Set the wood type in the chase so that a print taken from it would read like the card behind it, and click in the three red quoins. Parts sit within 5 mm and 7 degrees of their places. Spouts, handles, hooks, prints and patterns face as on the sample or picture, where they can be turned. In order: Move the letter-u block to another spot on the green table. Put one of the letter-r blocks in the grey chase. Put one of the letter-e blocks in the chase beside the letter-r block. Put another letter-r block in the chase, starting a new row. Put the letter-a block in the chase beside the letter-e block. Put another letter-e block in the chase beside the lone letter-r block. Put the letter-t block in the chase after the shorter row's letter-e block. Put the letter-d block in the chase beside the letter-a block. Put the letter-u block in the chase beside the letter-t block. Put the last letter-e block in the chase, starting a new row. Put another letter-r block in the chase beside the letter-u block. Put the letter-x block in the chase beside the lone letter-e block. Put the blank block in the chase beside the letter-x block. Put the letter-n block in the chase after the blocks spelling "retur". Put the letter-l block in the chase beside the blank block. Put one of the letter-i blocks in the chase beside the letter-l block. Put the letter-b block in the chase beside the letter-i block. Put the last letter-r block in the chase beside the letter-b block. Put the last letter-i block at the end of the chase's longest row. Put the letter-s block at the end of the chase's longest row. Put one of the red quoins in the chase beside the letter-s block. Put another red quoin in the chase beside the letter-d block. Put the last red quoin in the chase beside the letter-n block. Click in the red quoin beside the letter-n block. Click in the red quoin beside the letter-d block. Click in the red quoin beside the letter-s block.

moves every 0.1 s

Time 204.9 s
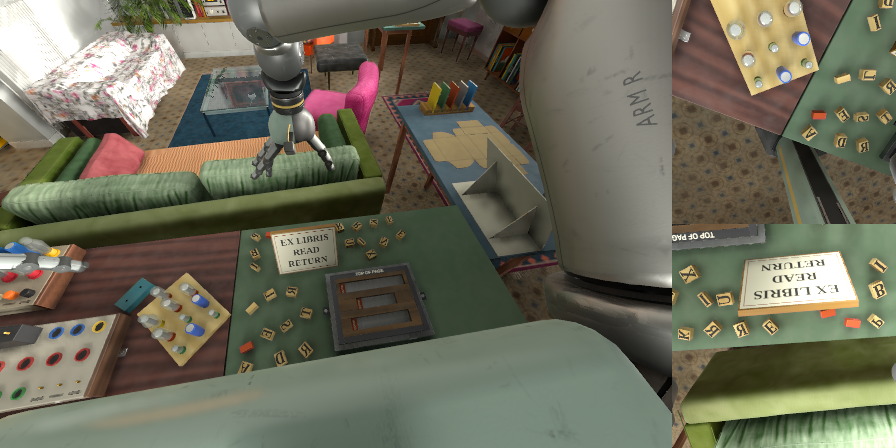C554 R478593360500600500401500485126t500424645i523602629m500574647r477602629e542505319 L375595284515598509583483553126t500576645i523397629m500426647r477397629e370513203 E491554

L505532506500478490500e481540501
L510534509499478490500e482542506
L515536513497479489500e482543511
L519536516496480489500e484543517
L523536518494481490500e485542521
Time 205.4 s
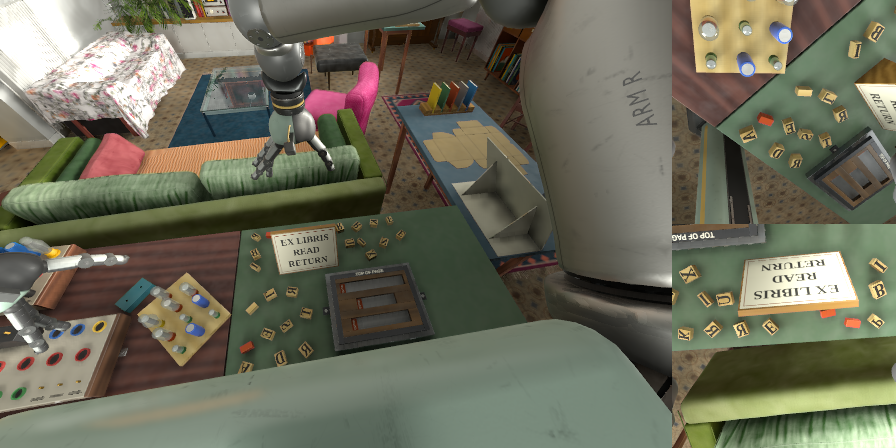C554 R478593360500600500401500485126t500424645i523602629m500574647r477602629e542505319 L380613290529595514554472580126t500576645i523397629m500426647r477397629e361536206 E491554

L527534520493482491500e488539527
L531532522492484493500e490535534
L532529522491486495500e492530539
L533527523490486497500e495525542
L531524521490487500500e497519543
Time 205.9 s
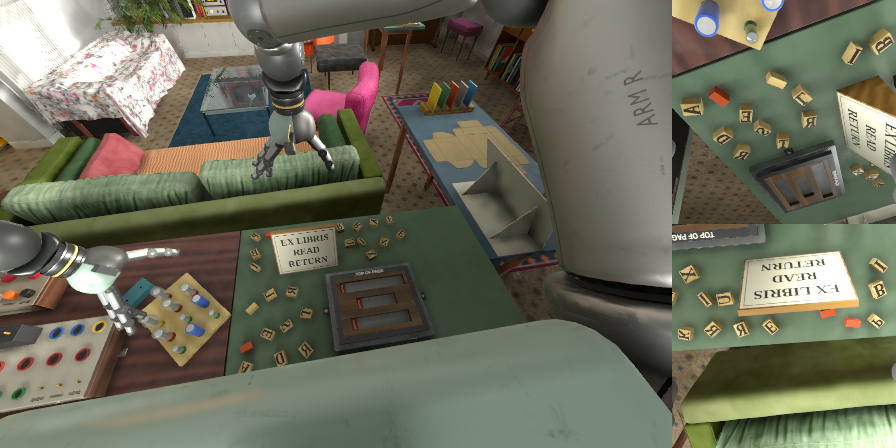C554 R478593360500600500401500485126t500424645i523602629m500574647r477602629e542505319 L397633303538592509520482596126t500576645i523397629m500426647r477397629e356553225 E491554

Re497500500 L528520519491489502500e501512544
L524517518492490504500e502506543
L519514517492490507500e505501543
L514511515493490509500e506496543
L509508514495491509500e507492538
